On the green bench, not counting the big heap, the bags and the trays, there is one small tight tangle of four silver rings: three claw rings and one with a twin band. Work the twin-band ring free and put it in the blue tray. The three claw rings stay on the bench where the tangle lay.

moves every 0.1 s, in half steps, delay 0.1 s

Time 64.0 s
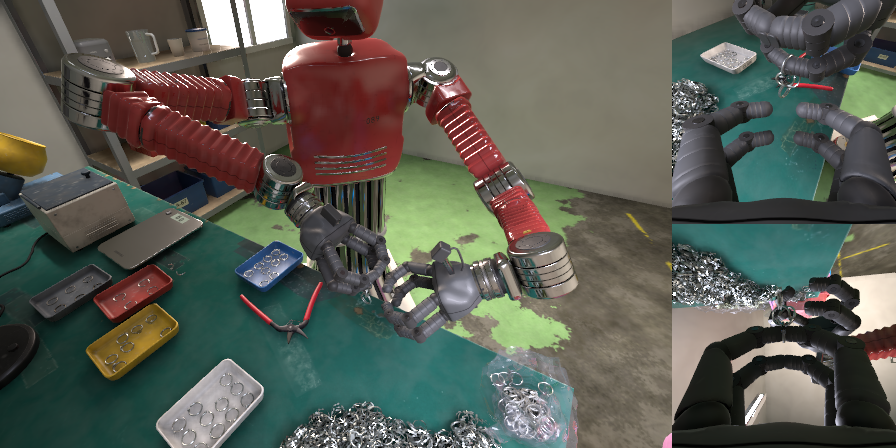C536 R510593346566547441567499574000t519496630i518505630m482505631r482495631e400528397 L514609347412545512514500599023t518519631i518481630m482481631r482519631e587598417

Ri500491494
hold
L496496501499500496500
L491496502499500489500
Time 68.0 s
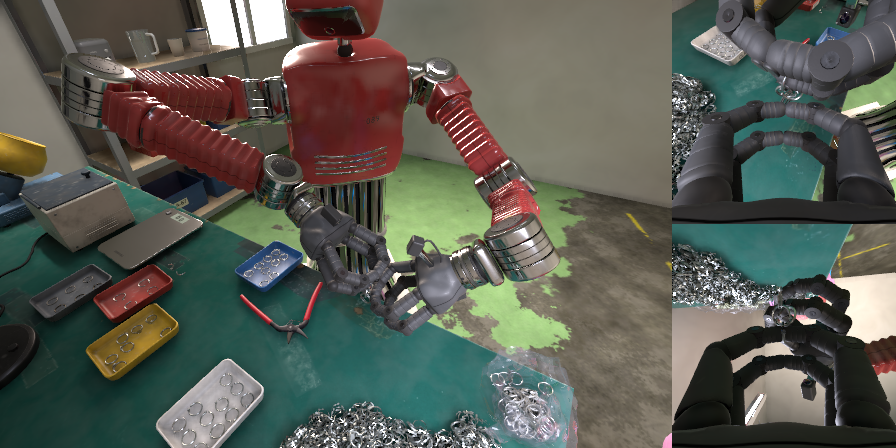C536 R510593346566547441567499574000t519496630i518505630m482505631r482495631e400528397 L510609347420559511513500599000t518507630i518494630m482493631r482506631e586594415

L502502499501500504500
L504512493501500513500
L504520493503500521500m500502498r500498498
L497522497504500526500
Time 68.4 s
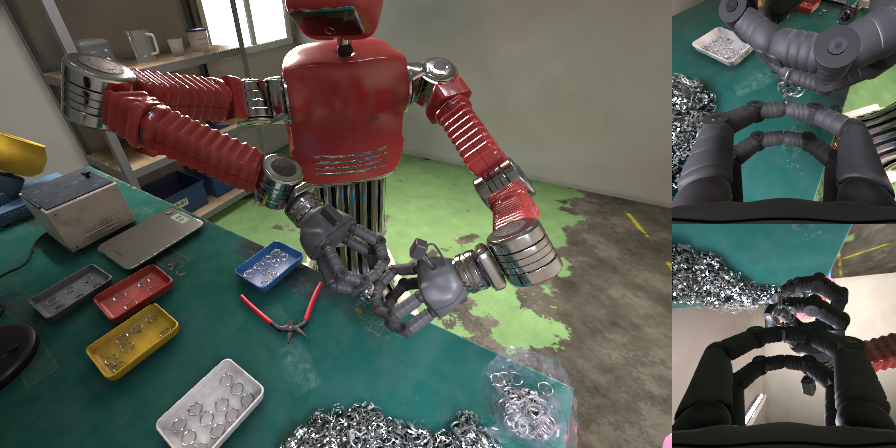C536 R510593346566547441567499574000t519496630i518505630m482505631r482495631e400528397 L511610346417555511514500599000t518507630i518494630m482493631r482506631e586595415

L489522503504500526500
L483518510504500526500
L479514511502498523500
L477504510502498517500i500502499
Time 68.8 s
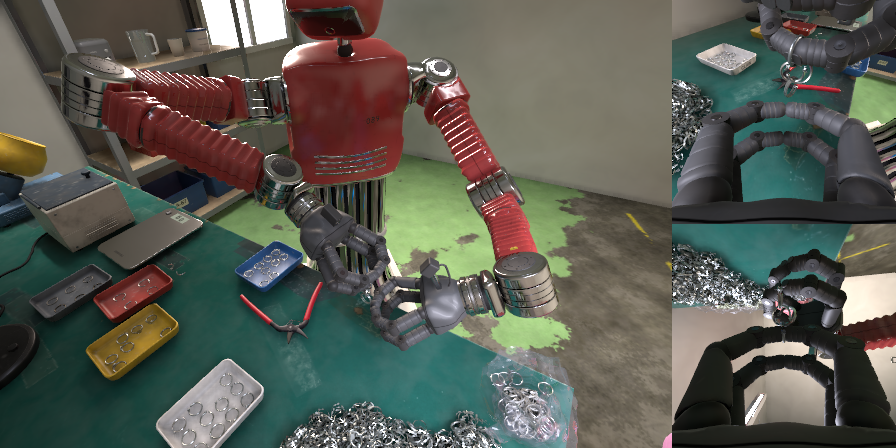C536 R510593346566547441567499574000t519496630i518505630m482505631r482495631e400528397 L509615347409538513514500599000t518507630i518494630m482493630r482506630e583601418

L479496511502500515500
L481488509503500519500
Rr500512492 L486484505503500521500
L491480504503500521500
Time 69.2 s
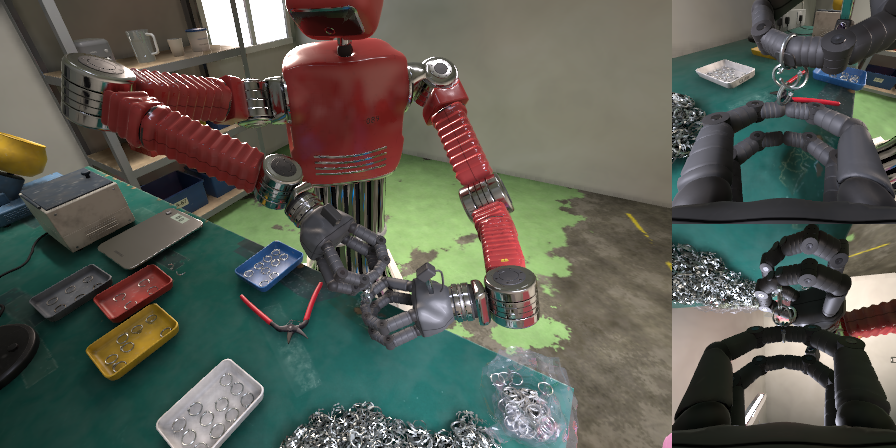C536 R510593346566547441567499574000t519496630i518505630m482505631r482495631e400528397 L504614348404525513513500599000t518507630i518494630m482493630r482506630e580606420

L495478505501500519500t500497498i500505497m500505497r500495497
L497478503500500515500t500496497i500506496m500508496r500493496
L499482502500500508500i500505497r500492496
Rt500507495i500490493m500487492r500513491
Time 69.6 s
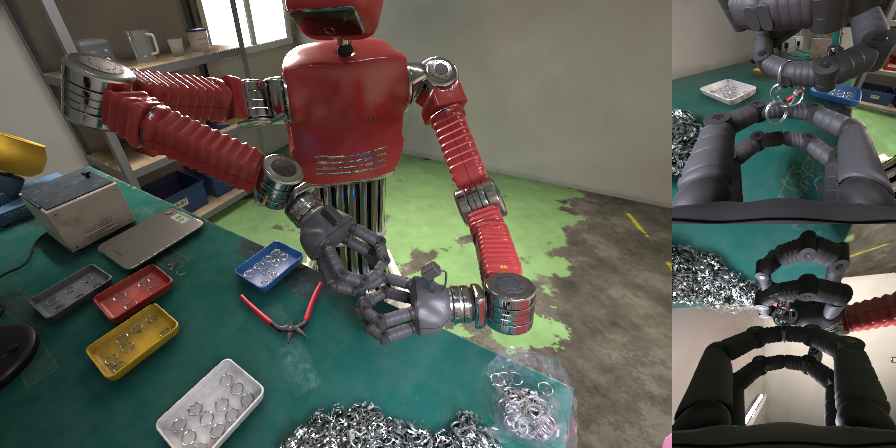C536 R510593346566547441567499574000t519496630i518505630m482505631r482495631e400528397 L503610349402512513513500599000t518506629i518496629m482494630r482506630e578608421

Ri500489493m500486491r500514491
L500496500i500505497m500508496r500492496
Ri500488492r500515490
Rt500508495 L499496502
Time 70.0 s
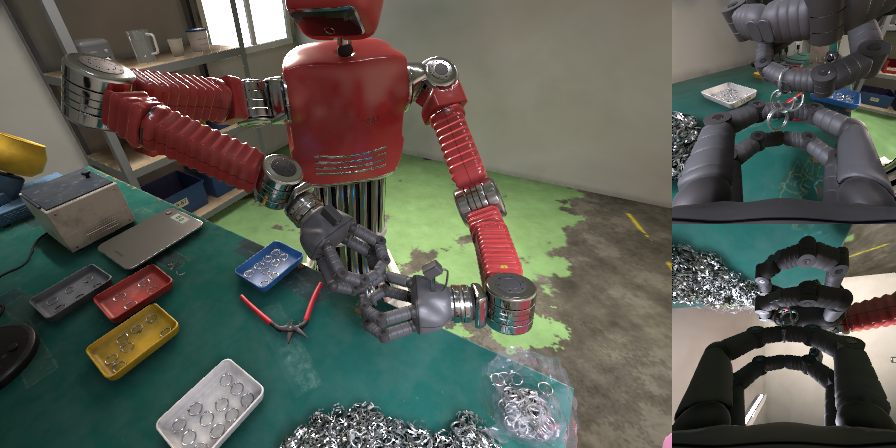C536 R510593346566547441567499574000t519496630i518505630m482505631r482495631e400528397 L503609349401511513513500599000t518506629i518496629m482494630r482506630e578608421

Rt500508494i500487491m500485490r500516489 Lt500496498m500509496r500491496
hold
hold
Rm500484489
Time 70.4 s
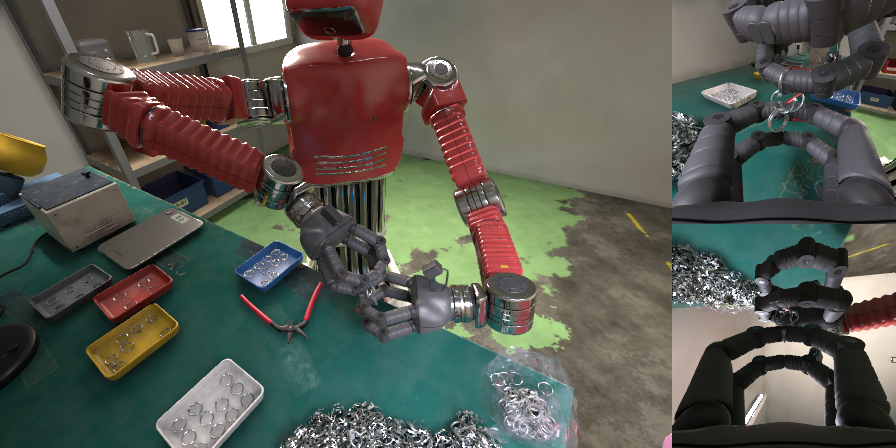C536 R510593346566547441567499574000t519496630i518505630m482505631r482495631e400528397 L503609349401511513513500599000t518506629i518496629m482494631r482505631e578608421

Rt500509493i500486490r500517488
Ri500486490m500483488
Rt500510493i500485490r500518487
Ri500485489m500482487 Lt500497498m500508495r500492495
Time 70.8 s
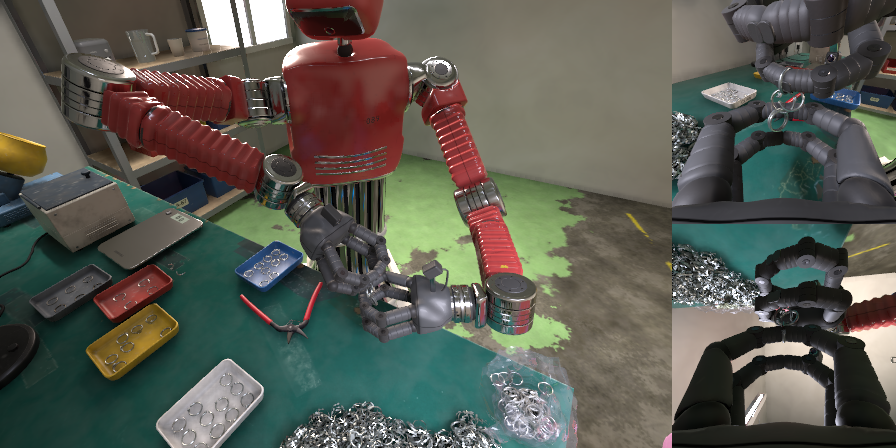C536 R510593346566547441567499574000t519496630i518505630m482505631r482495631e400528397 L503609349401511513513500599000t518506629i518496629m482494631r482505631e578608421

Ri500484489r500519487 L499498502501502498500t500503499i500498499m500501497r500499497
Rt500511492i500483488m500481486r500519486 L498500501500502494500t500510501i500489501m500492499r500509499
L498500501498502491500t500513503i500485502m500487500r500513500
L502500501498502491500t500510502i500487502r500512501
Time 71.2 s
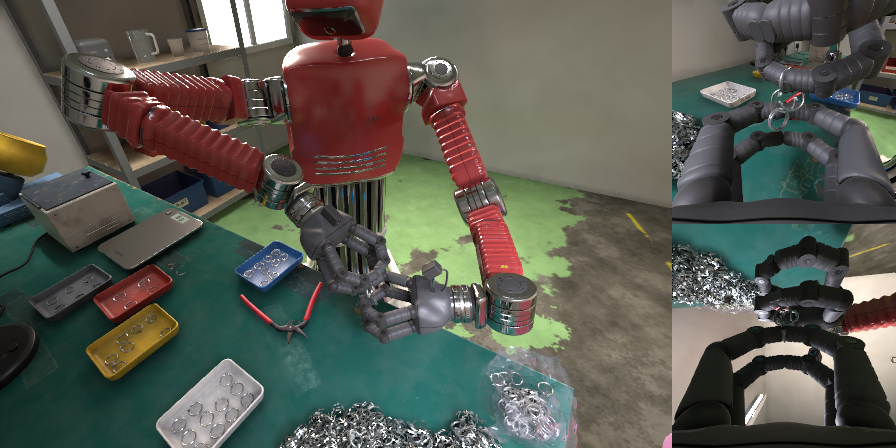C536 R510593346566547441567499574000t519496630i518505630m482505631r482495631e400528397 L503610349402513514514500599000t518509629i518494629m482493630r482507630e578607421

Rt500508494i500487491m500485490r500516489 L508498500498502491500t500505500
Rt500506496i500490494m500488493r500512492 L511498499500502494500
L511498499500502494500
L508498500500502494500
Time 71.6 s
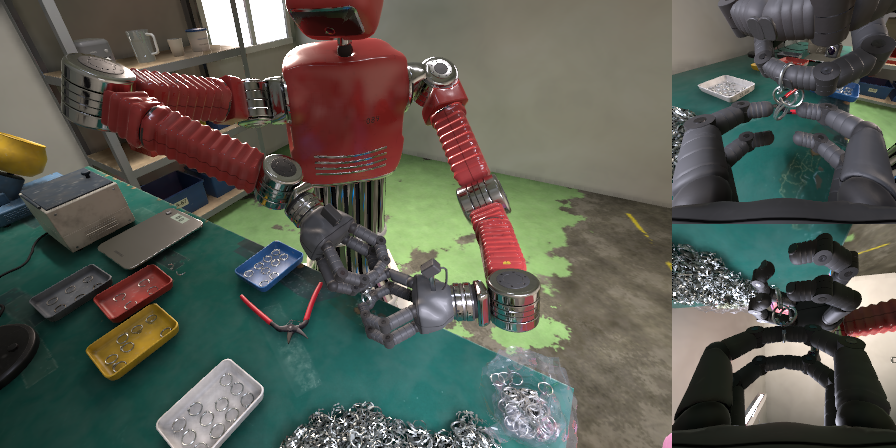C536 R510593346566547441567499574000t519496630i518505630m482505631r482495631e400528397 L504610348403519515515500599022t518519631i518481631m482481631r482519631e579605420

L508496500500502494500
L506498500499502496500
hold
hold
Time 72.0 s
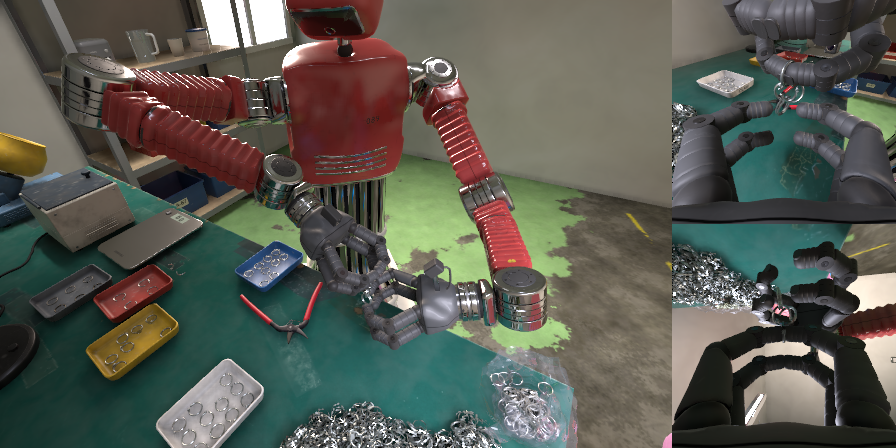C536 R510593346566547441567499574000t519496630i518505630m482505631r482495631e400528397 L506611348404522516517500599022t518519630i518481631m482481631r482519631e580603419

L499496502
hold
hold
hold
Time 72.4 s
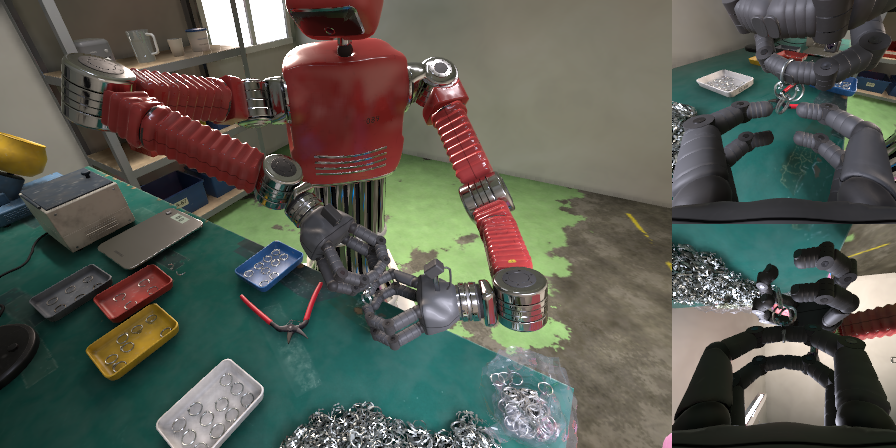C536 R510593346566547441567499574000t519496630i518505630m482505631r482495631e400528397 L506611348404523516517500599022t518519630i518481631m482481631r482519631e580603418

Lt500496500i500503500m500502500r500497500
Lt500494500i500505500m500505500r500495500
Lt500494500i500505500r500495500
Li500505500m500505500r500495500
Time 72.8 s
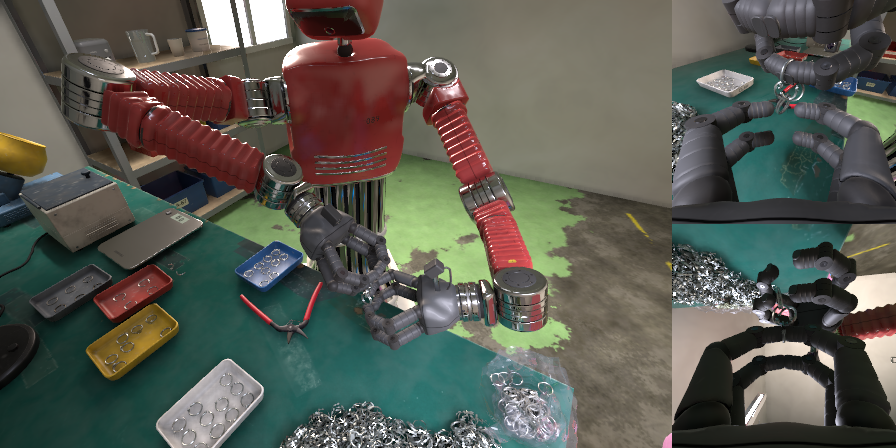C536 R510593346566547441567499574000t519496630i518505630m482505631r482495631e400528397 L506611348404523516517500599017t518516631i518483631m482483631r482517631e580603418

Lt500498500i500505500m500505500r500495500
Lt500498500i500505500m500505500r500495500
Lt500497500i500505500m500505500r500495500
Lt500496500i500506500m500505500r500495500
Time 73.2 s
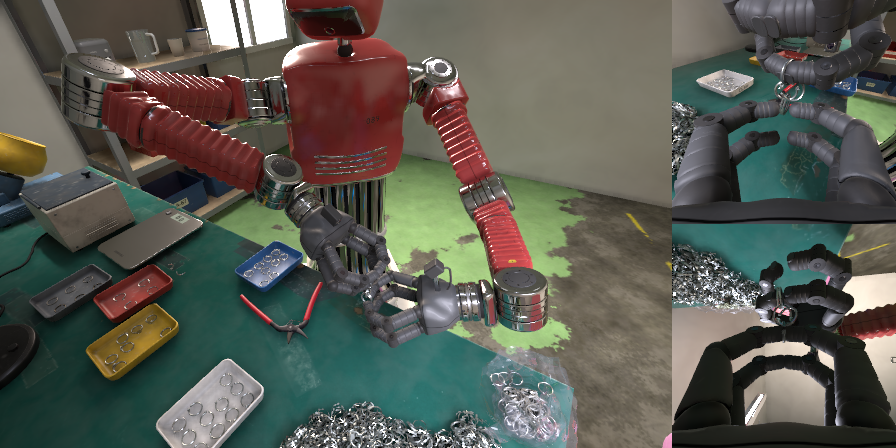C536 R510593346566547441567499574000t519496630i518505630m482505631r482495631e400528397 L506611348404523516517500599007t518512631i518489631m482489631r482511631e580603419

Lt500496500i500506500m500505500r500495500
Lt500496500m500505500r500496500
Lt500496500
Lt500500499i500503498m500503498r500497498
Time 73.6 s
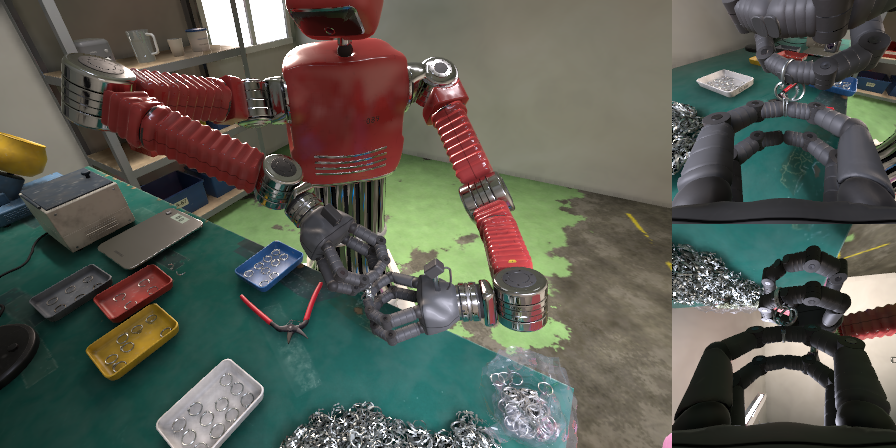C536 R510593346566547441567499574000t519496630i518505630m482505631r482495631e400528397 L506611348404523516517500599000t518508631i518495631m482493631r482507632e580603418

Lt500500498i500505496m500504496r500495496
Ri500491494
Lt500498499m500505497r500494497
Li500504498
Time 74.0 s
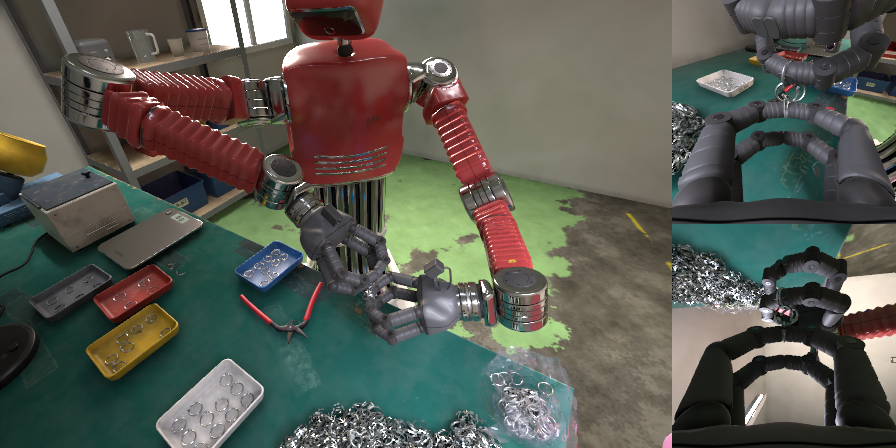C536 R510594346566547441567499574000t519496630i518505630m482505631r482495631e400528397 L506611348404523516517500599000t518508630i518496630m482494630r482506631e580603418

Lt500496499i500506497m500507497r500492497
L499500502t500494497i500510494m500511494r500489494
Lt500493496i500512493m500513493r500487492
Rm500486492r500515492 L499502502i500512492m500513492
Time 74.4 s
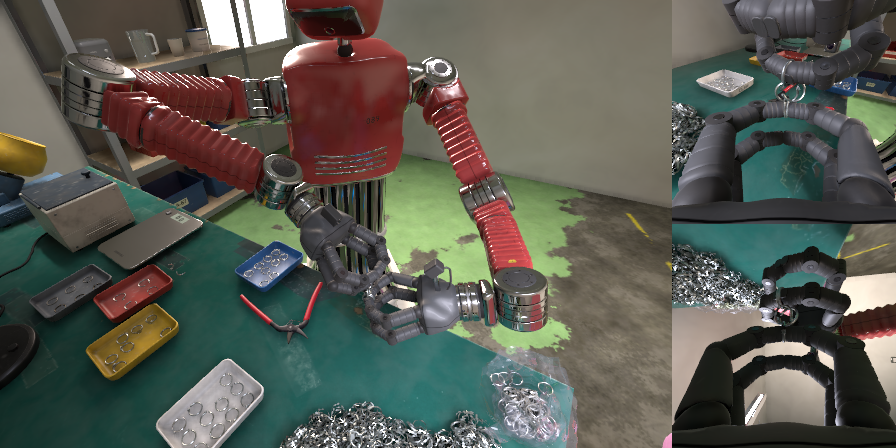C536 R510594346566547441567499574000t519496630i518505630m482505631r482495631e400528397 L506611348404523516517500599000t518507630i518496631m482494631r482505631e580603419

L499502502
L499504502t500492495i500513491m500513492r500487491
Rt500508494i500488491m500483489r500517488 L499504502t500490493i500515489m500515490r500484489
Rt500509493i500486489m500480487r500519486 L499506502t500489492i500517487m500518488r500482487
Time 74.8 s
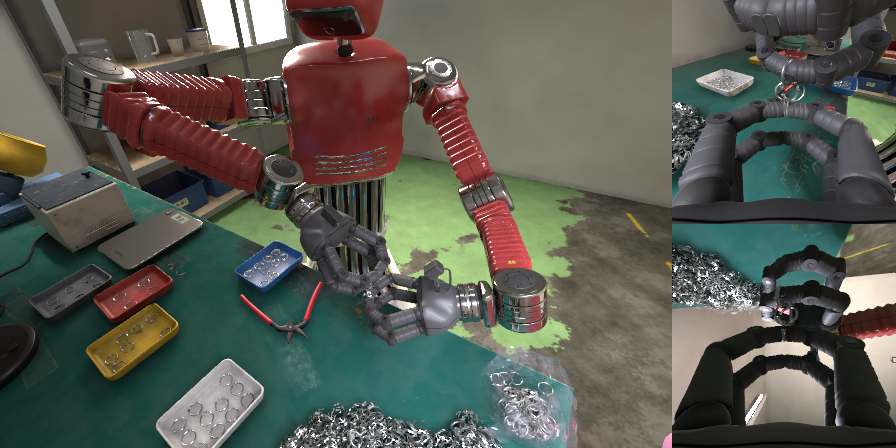C536 R510594346566547441567499574000t519496630i518505630m482505631r482495632e400529397 L506611348404523516517500599000t518507630i518496631m482495630r482505631e579603419

Rt500511492i500483488m500478485r500522484 L499506502t500487491i500519485m500520486r500480485
Rt500512490i500481485m500477482r500524482 L499506502t500487491i500520484m500522484r500478483
Rt500513489i500479483m500475480r500526480 L499508502t500485489i500522481m500524481r500476480
L499510502
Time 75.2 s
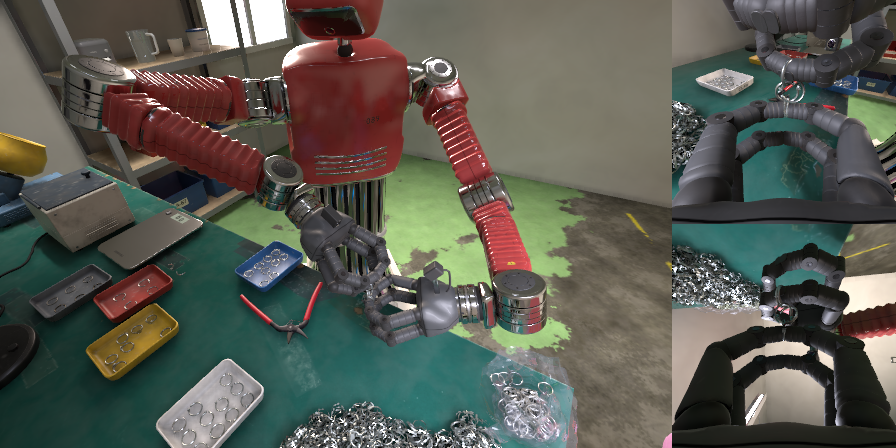C536 R510594346566547441567499574000t519496630i518505630m482505631r482495632e400529397 L506612348404522516517500599000t518506630i518497630m482495630r482505631e579603419

Rt500514489m500474480 L499512504t500486490i500521483m500523483r500477482
L499516504t500488491i500519485m500521485r500479485
R499496502 L499496502500500500500t500489492i500519486m500520486r500480486
Ri500478482r500526479 L501494502t500490493i500517488m500518488r500482488
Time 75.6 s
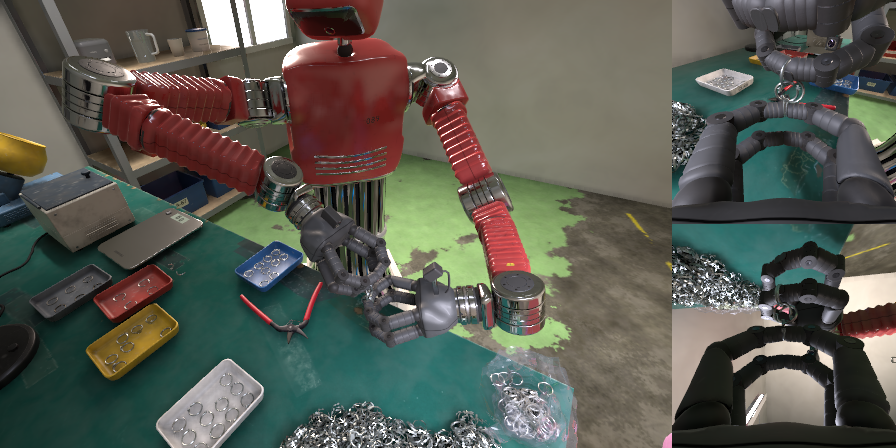C536 R510594346566547441567499574000t519497630i518505630m482505631r482495632e400530397 L505612348404522516517500599000t519505630i518497630m482495630r482505631e579604419

Lt500491494i500515490m500516490r500483489
Rt500503497i500494496m500492495r500508494 Lt500493495i500511492m500513492r500487492
Lt500496497i500507495m500509495r500491495
Rt500504497i500493495m500491494r500510494 Lt500497499i500505497m500507497r500493497
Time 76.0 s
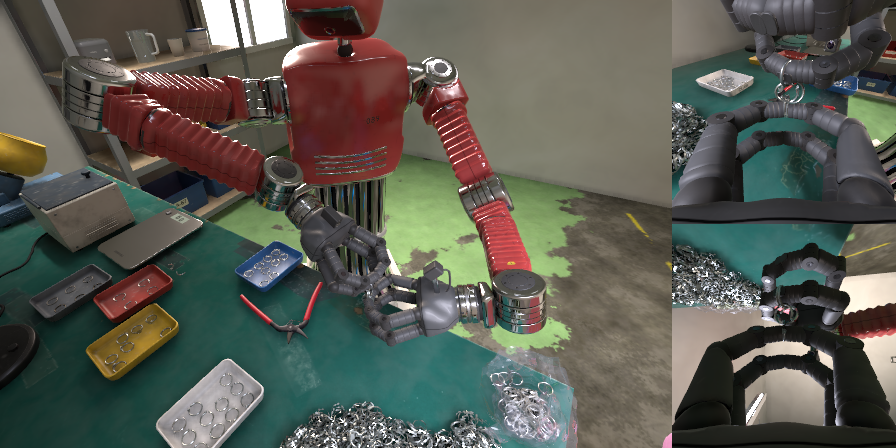C536 R510594345566547441567499574000t519497630i518504630m482505631r482495632e400529397 L506612348404522516517500599000t519506630i518498631m482495630r482505631e579603419

Rt500515488i500479482m500474479r500527479 Lt500497498r500493496
hold
Rt500508494i500488491m500486490r500515490
Rt500505496i500492494m500490493r500511493
